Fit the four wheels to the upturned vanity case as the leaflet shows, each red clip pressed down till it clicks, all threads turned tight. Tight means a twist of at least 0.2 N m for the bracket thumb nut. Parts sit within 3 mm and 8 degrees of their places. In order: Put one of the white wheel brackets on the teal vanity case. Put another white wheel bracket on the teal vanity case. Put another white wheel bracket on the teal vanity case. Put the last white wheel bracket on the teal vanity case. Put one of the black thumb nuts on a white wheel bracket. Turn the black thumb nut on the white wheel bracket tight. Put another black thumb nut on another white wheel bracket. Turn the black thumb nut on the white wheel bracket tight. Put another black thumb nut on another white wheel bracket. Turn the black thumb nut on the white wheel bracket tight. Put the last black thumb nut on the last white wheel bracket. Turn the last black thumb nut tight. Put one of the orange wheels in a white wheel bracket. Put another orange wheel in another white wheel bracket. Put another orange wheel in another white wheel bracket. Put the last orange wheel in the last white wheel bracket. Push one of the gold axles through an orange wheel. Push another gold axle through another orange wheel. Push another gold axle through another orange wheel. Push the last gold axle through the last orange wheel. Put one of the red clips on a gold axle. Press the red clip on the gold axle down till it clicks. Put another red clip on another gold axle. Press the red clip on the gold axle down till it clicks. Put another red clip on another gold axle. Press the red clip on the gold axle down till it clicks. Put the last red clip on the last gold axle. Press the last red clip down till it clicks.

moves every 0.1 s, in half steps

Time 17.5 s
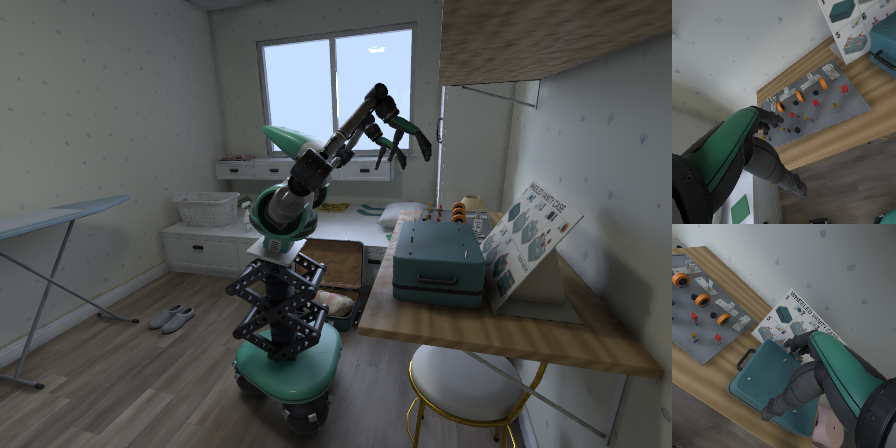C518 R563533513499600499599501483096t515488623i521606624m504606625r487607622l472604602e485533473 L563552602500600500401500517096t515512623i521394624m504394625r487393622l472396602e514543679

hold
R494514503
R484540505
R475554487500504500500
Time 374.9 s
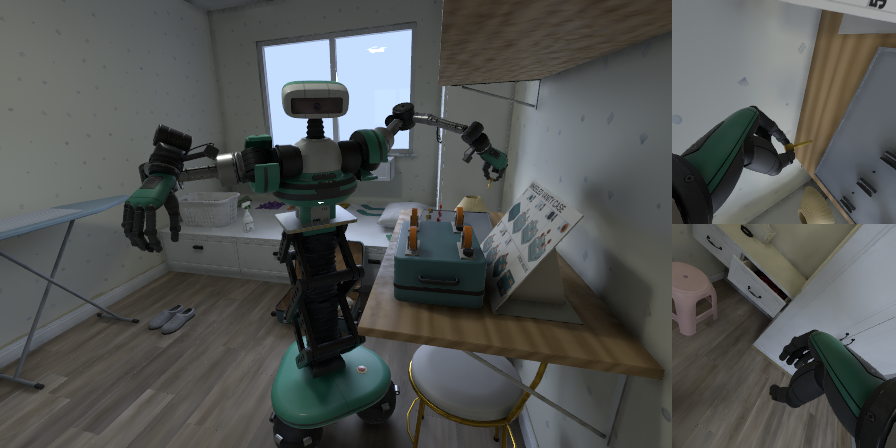C518 R413557401500600500481500402042t515518625i521575625m504576625r488576622l472578609e368537489 L656563559518578559420477555002t516465624i516442626m507455563r490457556l478458551e579499611

L473510449485522528500
L475510450483522527500
L475510450483522527500
L473510449485522528500t501486496
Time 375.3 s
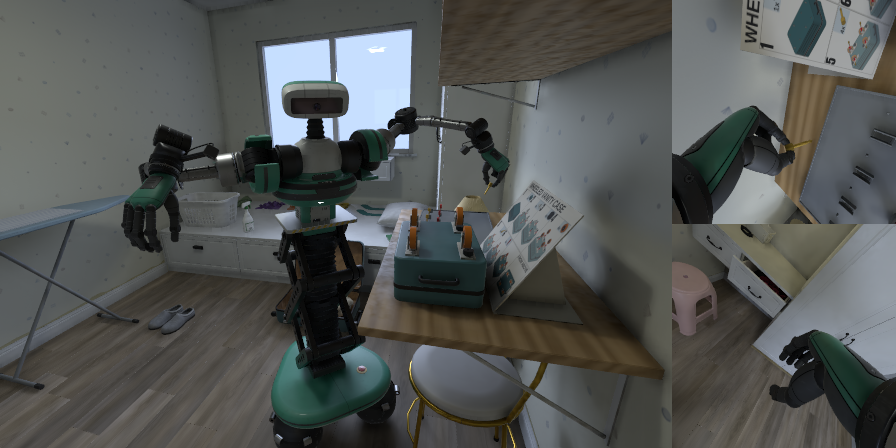C518 R413557401500600500481500402042t515518625i521575625m504576625r488576622l472578609e368537489 L650565547510588547436470570002t516465624i516442626m507455563r490457556l478458551e582504611

L474510447485522528500
L476510448485522528500
L475510450485522528500
L475510450485522528500
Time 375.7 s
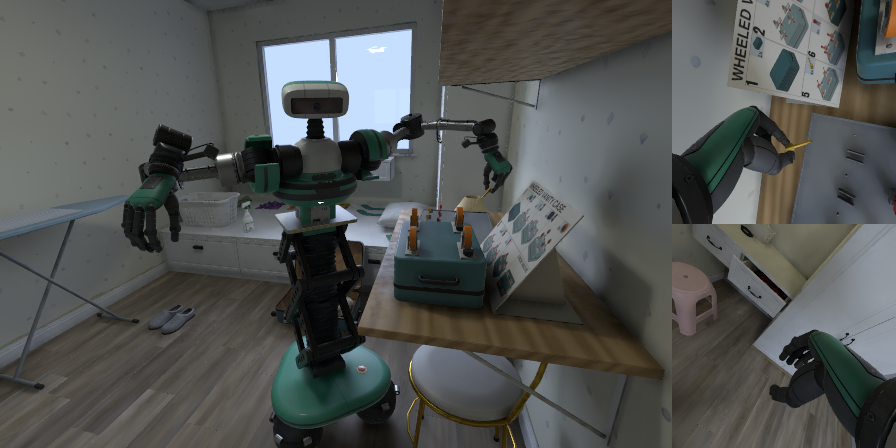C518 R413557401500600500481500402042t515518625i521575625m504576625r488576622l472578609e368537489 L644567535498593536456467583002t516465624i516442626m507455563r490457556l478458551e588510608

L476512448485522528500
L474512447485520528500
L474512447485520528500
L476512448483522527500
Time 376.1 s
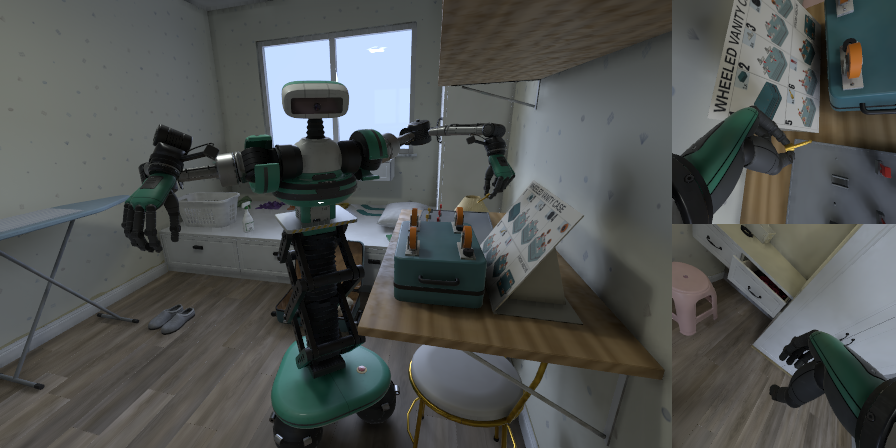C518 R413557401500600500481500402042t515518625i521575625m504576625r488576622l472578609e368537489 L639570525485595527474470592002t516465624i516442626m507455563r490457556l478458551e595517603

L476512448483522527500
L476510448485522528500t500486495i503515494
L474510447485522528500
L477512446485522528500
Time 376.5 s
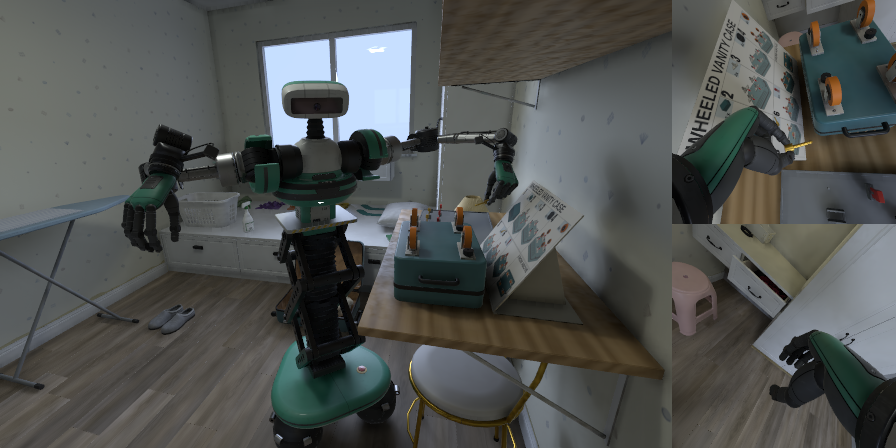C518 R413557401500600500481500402042t515518625i521575625m504576625r488576622l472578609e368537489 L632572511468593519498479598002t515465624i516442626m507455563r490457556l478458551e601524595

L477514446485522528500
L475514445484520525500
L472514443484520525500
L470514438486520526500
